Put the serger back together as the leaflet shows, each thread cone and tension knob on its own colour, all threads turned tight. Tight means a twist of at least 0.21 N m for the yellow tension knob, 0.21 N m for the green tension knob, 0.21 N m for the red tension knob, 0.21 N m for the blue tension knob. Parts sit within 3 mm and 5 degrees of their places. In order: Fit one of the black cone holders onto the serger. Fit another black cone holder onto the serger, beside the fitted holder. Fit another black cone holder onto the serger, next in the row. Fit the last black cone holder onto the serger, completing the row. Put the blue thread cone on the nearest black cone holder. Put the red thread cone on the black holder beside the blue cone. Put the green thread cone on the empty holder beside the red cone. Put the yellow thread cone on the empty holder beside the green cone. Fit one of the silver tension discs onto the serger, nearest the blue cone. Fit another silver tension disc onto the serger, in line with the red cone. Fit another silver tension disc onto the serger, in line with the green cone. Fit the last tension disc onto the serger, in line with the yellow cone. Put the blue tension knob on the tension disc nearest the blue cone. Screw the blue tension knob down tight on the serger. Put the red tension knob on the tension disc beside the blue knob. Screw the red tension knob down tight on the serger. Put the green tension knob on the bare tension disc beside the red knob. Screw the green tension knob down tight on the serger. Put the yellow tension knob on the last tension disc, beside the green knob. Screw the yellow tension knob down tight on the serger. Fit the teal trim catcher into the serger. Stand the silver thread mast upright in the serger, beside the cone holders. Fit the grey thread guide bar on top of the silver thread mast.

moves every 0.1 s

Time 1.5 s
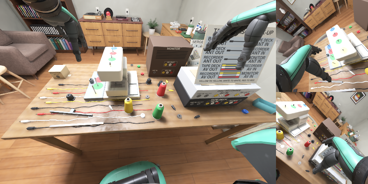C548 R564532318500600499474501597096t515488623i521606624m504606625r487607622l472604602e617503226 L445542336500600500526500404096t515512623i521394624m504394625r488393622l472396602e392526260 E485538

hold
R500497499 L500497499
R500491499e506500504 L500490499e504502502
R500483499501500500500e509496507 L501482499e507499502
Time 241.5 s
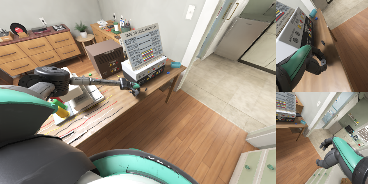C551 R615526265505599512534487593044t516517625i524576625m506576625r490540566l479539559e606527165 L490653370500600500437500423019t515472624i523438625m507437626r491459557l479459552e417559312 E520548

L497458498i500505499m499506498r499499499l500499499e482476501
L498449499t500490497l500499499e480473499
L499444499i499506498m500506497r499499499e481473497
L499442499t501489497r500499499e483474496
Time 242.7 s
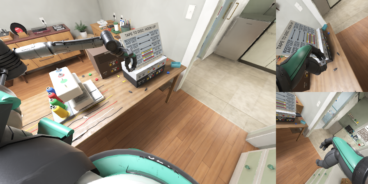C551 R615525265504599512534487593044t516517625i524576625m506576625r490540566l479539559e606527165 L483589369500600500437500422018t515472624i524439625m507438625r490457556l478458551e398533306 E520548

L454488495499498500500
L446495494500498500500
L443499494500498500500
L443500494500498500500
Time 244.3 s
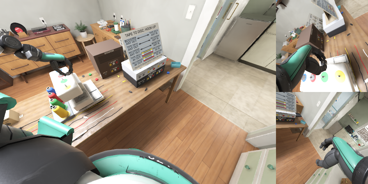C551 R615525265505599513534487593044t516517625i524576625m506576625r490540566l479539559e606527165 L388586358500600500449500414018t515472624i524439625m507438625r490457556l478458551e372534257 E520548

L455500495500498501500
L467500497500498500500
L480500498
L492499499
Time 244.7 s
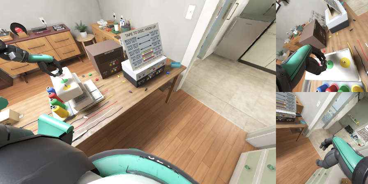C551 R615525265505599513534487593044t516517625i524576625m506576625r490540566l479539559e606527165 L376587357500600499450500413018t515472624i524439625m507438625r490457556l478458551e373535256 E520548

hold
hold
hold
L500502501501500501500
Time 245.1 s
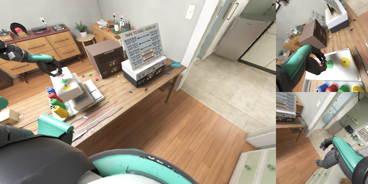C551 R615525265505599512534487593044t516517625i524576625m506576625r490540566l479539559e606527165 L376587357500600500450500413018t515472624i524439625m507438625r490457556l478458551e372535256 E520548

L501505501502500501500
L501509501502500501500
L501512501502500501500
L501511500
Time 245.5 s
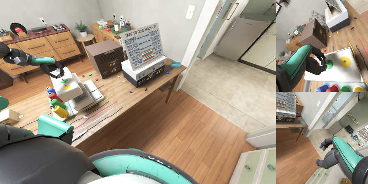C551 R615525265505599512534487593044t516517625i524576625m506576625r490540566l479539559e606527165 L376591357499600502450501413018t515472624i524439625m507438625r490457556l478458551e372535255 E520548

L501508500
L500504500
hold
L500500500
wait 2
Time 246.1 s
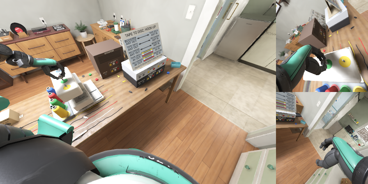C551 R615525265505599512534487593044t516517625i524576625m506576625r490540566l479539559e606527165 L376592357499600503450501413018t515472624i524439625m507438625r490457556l478458551e372536255 E520548

L500500500
L500502500499500500500
L500504500
L500505500
L500507500
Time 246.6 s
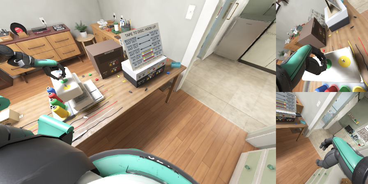C551 R615525265505599512534487593044t516517625i524576625m506576625r490540566l479539559e606527165 L376594357499600502450501413018t515472624i524439625m507438625r490457556l478458551e372536255 E520548

L500509500
L500511500
L500511500
L500509500
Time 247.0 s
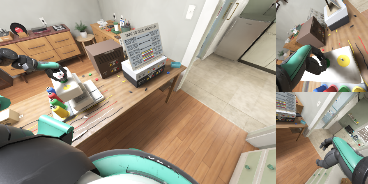C551 R615525265505599513534487593044t516517625i524576625m506576625r490540566l479539559e606527165 L376598357499600502450501413018t515472624i524439625m507438625r490457556l478458551e372536256 E520548

L500507500
hold
hold
Lt501494499i499502499m500502499
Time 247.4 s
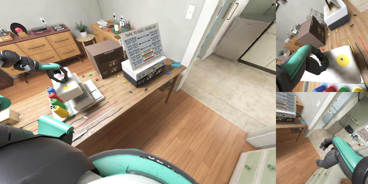C551 R615526265505599513534487593044t516517625i524576625m506576625r490540566l479539559e606527165 L376600358499600502450501413018t515472624i524439625m507438625r490457556l478458551e372536257 E520548

Lt501500500i500501500m500501500
Lt500501500i500499500m500499500
Lt500502500i500498500m500498500
Lt500502500i500498500m500498500
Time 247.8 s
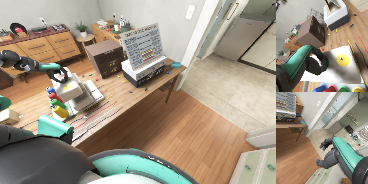C551 R615526265505599513534487593044t516517625i524576625m506576625r490540566l479539559e606527165 L376599358499600502450501413021t516474624i524438625m507437625r490457556l478458551e372536257 E520548

Lt500503500i500497500m500497500
Lt500507500i500492500m500493500r500502504l500500502
Lt500508500i500492500m500493500r500501503l500501503
Lt500508500r500502507l501503504
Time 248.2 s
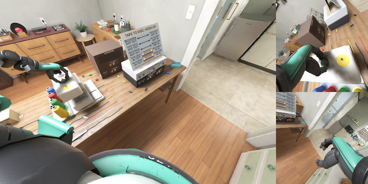C551 R615526265505599512534487593044t516517625i524576625m506576625r490540566l479539559e606527165 L376600358499600502450501413032t515478624i524431625m507430625r490458559l478459553e372536257 E520548

Lt499507500r500500504l501502505
L500498499t499505501r500500504l500500503
L500493499t500500501r500501504l500500504
L500486500t500494500i499501500m500502500r500501503
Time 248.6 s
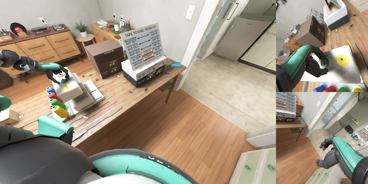C551 R615525265505599512534487593044t516517625i524576625m506576625r490540566l479539559e606527165 L376599357499600501450500413040t515484624i524429625m507428625r490459564l478460558e372536256 E520548

L500480500t501489499i499503500m499504499r500501500l501500500
L500479500t500498500i499500500m499500500r500500501l500500501
L500482500t500500501i500499500m500498500
L500489500t500502500r500500501l500500501
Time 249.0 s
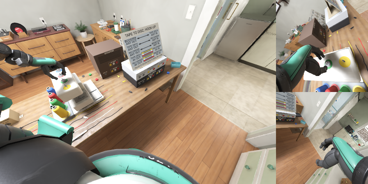C551 R615525265505599512534487593044t516517625i524576625m506576625r490540566l479539559e606527165 L376591357498600502450501413033t515478624i523429625m506429625r490460566l478461559e372535255 E520548

L500495500
hold
hold
hold
L498494498500498500500t500504500i500496500m500496500
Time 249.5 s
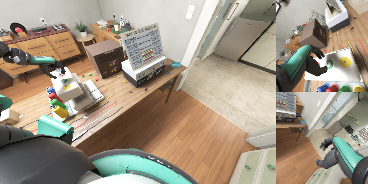C551 R615525265505599512534487593044t516517625i524576625m506576625r490540566l479539559e606527165 L376589357499600502450501413035t515478624i523429625m506428625r490460566l478461560e372535255 E520548

L495487495500496500500
L489479490499491500500e499502488
L484473485499487500500e500501481
L480469481500484499500
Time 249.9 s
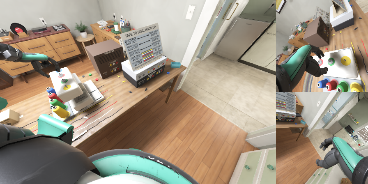C551 R615526265505599512534487593044t516517625i524576625m506576625r490540566l479539559e606527165 L373583354498600501459500409042t515481624i523425625m506424625r490460566l478461560e372535250 E520548

L477470478499482499500
L476468479499481499500
L477469479500482499500
L477469479500482499500
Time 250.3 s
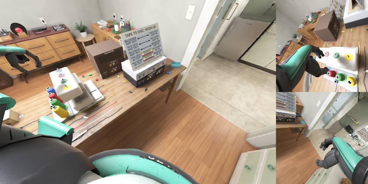C551 R615526265505599512534487593044t516517625i524576625m506576625r490540566l479539559e606527165 L363570346499600501484500401042t515482624i523425625m506424625r490460566l478461560e373533240 E520548

L477469478499482499500
L477469478499481499500
L477469478499481500500
L477469479500482500500
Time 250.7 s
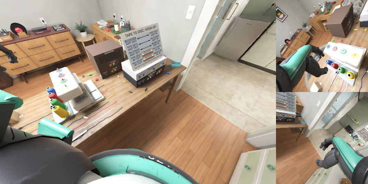C551 R615526265505599512534487593044t516517625i524576625m506576625r490540566l479539559e606527165 L352555335500600500515500401042t515482624i523425625m506424625r490460566l478461560e374529233 E520548

L477469479500482499500
L476469478500481499500
L477469479500481499500
L478470480500483499500
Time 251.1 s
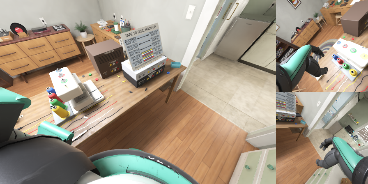C551 R615526265505599512534487593044t516517625i524576625m506576625r490540566l479539559e606527165 L342542326501600502541501409042t515482624i523425625m506424625r490460566l478461560e375525229 E520548

L480473482499484499500
L484479485499487500500e501493500
L490486490500492500500
L495493496500496500500
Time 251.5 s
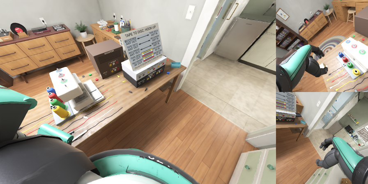C551 R615526265505599513534487593044t516517625i524576625m506576625r490540566l479539559e606527165 L336532320502600502557500418042t515482624i523425625m506424625r490460566l478461560e376522229 E520548

L498498499
hold
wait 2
B500500499
B504503493
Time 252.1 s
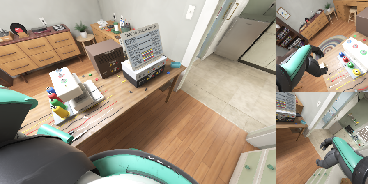C551 R615526265505599512534487593044t516517625i524576625m506576625r490540566l479539559e606527165 L335532320502600501558500419042t515482624i523425625m506424625r490460566l478461560e376521229 E520548

B512509481
B522515468
B530520457
B537524447
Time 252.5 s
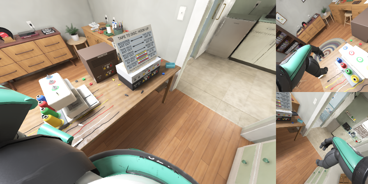C551 R615526265505599513534486593044t516517625i524576625m506576625r490540566l479539559e606528166 L335532320502600502558501419042t515482624i523425625m506424625r490460566l478461560e376521230 E520548

B542527438
B546529432
B549531430
B549531430
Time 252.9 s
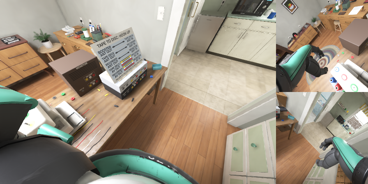C551 R615526265505599513534486593044t516517625i524576625m506576625r490540566l479539559e606528166 L335532320502600502558500419042t515482624i523425625m506424625r490460566l478461560e376521230 E520548

B547529432
B543527437
B537525445
B530520455
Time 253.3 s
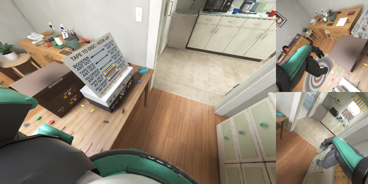C551 R615526265505599512534487593044t516517625i524576625m506576625r490540566l479539559e606527164 L335532320502600501558500419042t515482624i523425625m506424625r490460566l478461560e376521228 E520548

B522515467
B513509481
hold
hold
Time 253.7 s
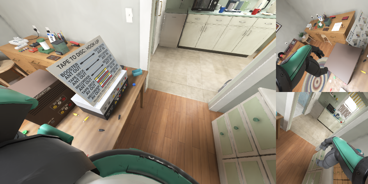C551 R615526265505599512534487593044t516517625i524576625m506576625r490540566l479539559e606527164 L335532320502600501558500419042t515482624i523425625m506424625r490460566l478461560e376521228 E520548

hold
hold
hold
hold
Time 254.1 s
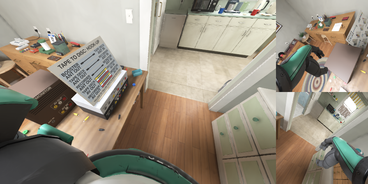C551 R615526265505599513534487593044t516517625i524576625m506576625r490540566l479539559e606527165 L335532320502600502558500419042t515482624i523425625m506424625r490460566l478461560e376521229 E520548

hold
hold
hold
hold
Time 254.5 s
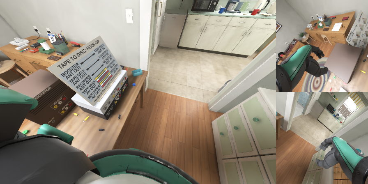C551 R615526265505599513534487593044t516517625i524576625m506576625r490540566l479539559e606527165 L335532320502600501558500419042t515482624i523425625m506424625r490460566l478461560e376521229 E520548

L497507498500498500500
L493516494500494500500
L488528489500490500500
L484536485500487500500
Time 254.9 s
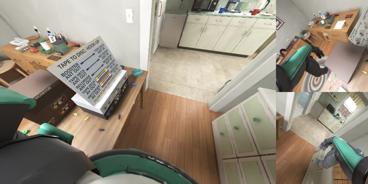C551 R615526265505599512534487593044t516517625i524576625m506576625r490540566l479539559e606527165 L332538317502600502564500424042t515482624i523425625m506424625r490460566l478461560e377523225 E520548

L481543482500485499500
L480546481501484499500
L480547481501484500500
L480547481500484500500
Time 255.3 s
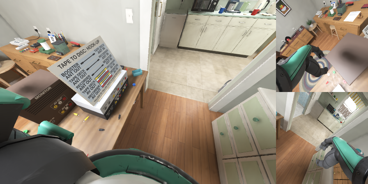C551 R615526265505599513534487593044t516517625i524576625m506576625r490540566l479539559e606527165 L324557310502600503580500440042t515482624i523425625m506424625r490460566l478461560e379526219 E520548

L480547481500484500500
L479547481500483500500
L480546481500483500500e501512497
L480546481500484500500
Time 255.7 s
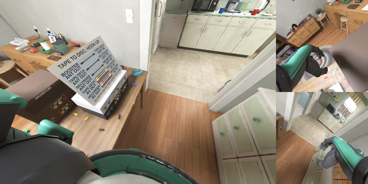C551 R615526265505599513534487593044t516517625i524576625m506576625r490540566l479539559e606527165 L316577301502600504592500461042t515482624i523425625m506424625r490460566l478461560e380530216 E520548

L480547481501484500500
L479547481501483501500
L480547481500483501500
L480546481500484500500e496517510
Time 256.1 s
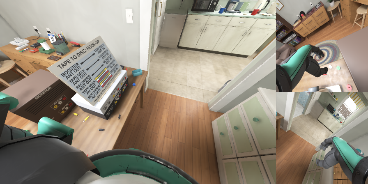C551 R615526265505599513534487593044t516517625i524576625m506576625r490540566l479539559e606527165 L308595294501600506598500481042t515482624i523425625m506424625r490460566l478461560e379535218 E520548

L480546481500484500500e497519510
L480546481500484501500e496520512
L481543483501484501500
L483541483501485500500
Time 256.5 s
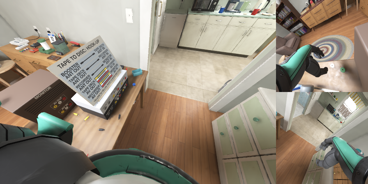C551 R615525265505599513534487593044t516517625i524576625m506576625r490540566l479539559e606528165 L300615286500600506600500504042t515482624i523425625m506424625r490460566l478461560e378543223 E520548

L487530488500489500500
L491520492500493501500
L495510496500496501500
hold
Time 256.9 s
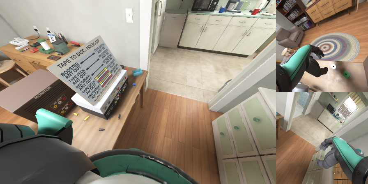C551 R615525265505599513534487593044t516517625i524576625m506576625r490540566l479539559e606527165 L295627281499600507598500518042t515482624i523425625m506424625r490460566l478461560e377548227 E520548

hold
hold
L499506501
L499515502
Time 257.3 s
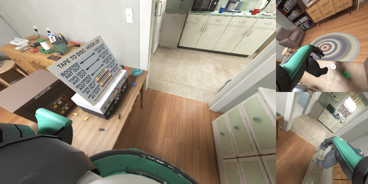C551 R615525265505599513534487593044t516517625i524576625m506576625r490540566l479539559e606527165 L294629281499600507598500519042t515482624i523425625m506424625r490460566l478461560e377548228 E520548

L499524503
L499530503
L499527502
L500520501
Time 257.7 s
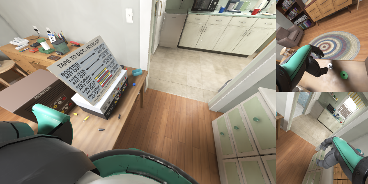C551 R615525265505599512534487593044t516517625i524576625m506576625r490540566l479539559e606527165 L294640282499600507598500519042t515482624i523425625m506424625r490460566l478461560e377554233 E520548

L501510501
hold
L500499499
hold
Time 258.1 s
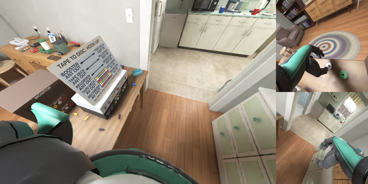C551 R615525265505599513534487593044t516517625i524576625m506576625r490540566l479539559e606527165 L294642282499600507598500519042t515482624i523425625m506424625r490460566l478461560e377555234 E520548

hold
hold
L500500500
L499500500
hold
L500500500
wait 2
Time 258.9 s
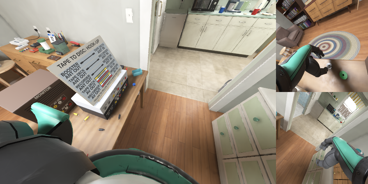C551 R615525265505599512534487593044t516517625i524576625m506576625r490540566l479539559e606527165 L294642282499600507598500519042t515482624i523425625m506424625r490460566l478461560e377555235 E520548

L500507500
L500514500
L500522500e505517511
L500527500t500498500i500502500m500502500e509526513
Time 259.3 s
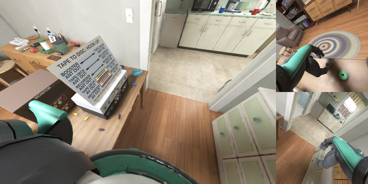C551 R615525265505599513534487593044t516517625i524576625m506576625r490540566l479539559e606527165 L294646282499600507598500519042t515482624i523425625m506424625r490460566l478461560e378559237 E520548

L501527500t500496500i500501500m500501500e510527513
L501523500t500492500i500503500m500503500r500500498l501500498e509523513
L501514500t500500501i501500500m500501500r499500500l501500500e507515509
L501508500t500497500i500503500m500503500r500500499l500500499e505509506
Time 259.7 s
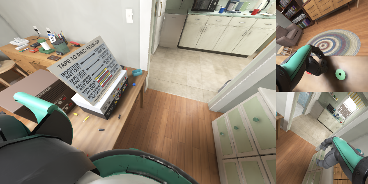C551 R615526265505599512534487593044t516517625i524576625m506576625r490540566l479539559e606527165 L294657283499600507598499518035t515476624i523427625m506426625r490460565l479461559e382569242 E520548

Lt500503500i501500500m500501500r500500501l500500501
Li500500501
Li500499500m500499500
hold
Lt500497500i500504499m500502500
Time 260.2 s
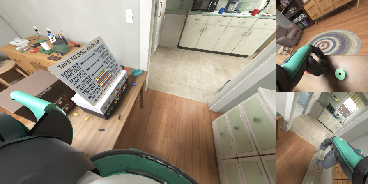C551 R615526265505599512534487593044t516517625i524576625m506576625r490540566l479539559e606528165 L294658283499600507598500518037t515479624i524427626m506428625r490460566l479461559e383570243 E520548

Lt500495500i500505500m500504500
hold
Lt500496500i500504500m500504500
Lt500497500i500505500m500504500
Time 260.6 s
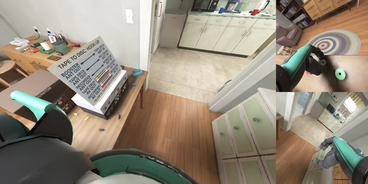C551 R615526265505599512534487593044t516517625i524576625m506576625r490540566l479539559e606528165 L294658282499600507598500518028t515475624i524432625m506431625r490460566l479461560e383570243 E520548

Lt500497500i500505500m500504500
Lt500496500i500505500m500504500
Lt500496500i500505500m500504500
L500500500t500499500i500501500m500499500
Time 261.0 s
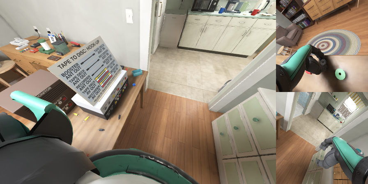C551 R615526265505599512534487593044t516517625i524576625m506576625r490540566l479539559e606528165 L294658282499600507598500518021t515472625i524438626m506435625r490460566l479461560e383570243 E520548

Lt500495498i499502499m500501499r500500499l500500499
Lt500490497i499503498m500503498r500500497l500500497
Ll501500497
Lt501494499m500503499r500500497
